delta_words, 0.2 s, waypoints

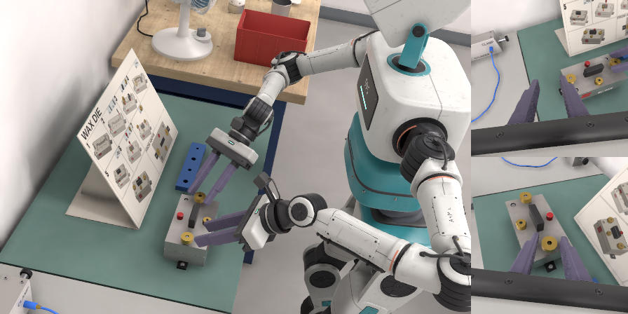R 45 1066 1140, -49 65 -59, -77 0 64, 41. L 59 977 925, -71 65 28, 38 1 93, 40. Base. Camera 1150, 8 63 77, 99 -13 0

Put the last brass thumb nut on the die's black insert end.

R right 0 tipaway 1 ccw 2 L right 0 B500500500
